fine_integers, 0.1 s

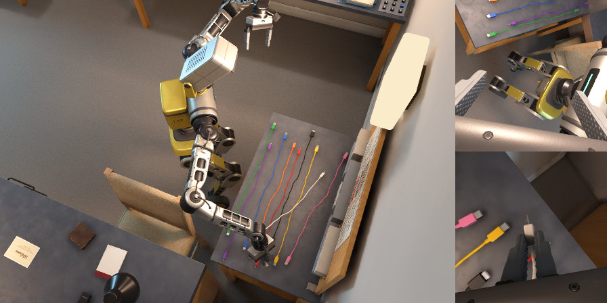R 202 -728 89, 6 -42 -90, -84 -51 18, 11. L 337 130 465, -20 -53 -82, -84 -34 43, 110. Base. Camera 133 -1011 1823, 0 43 -90, 98 -15 -8
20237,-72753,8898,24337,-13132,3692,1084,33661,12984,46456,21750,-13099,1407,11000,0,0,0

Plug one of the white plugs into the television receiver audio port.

25661,-72440,9072,25707,-10808,5941,23,33682,12985,46444,21755,-13096,1410,11000,0,-2,0
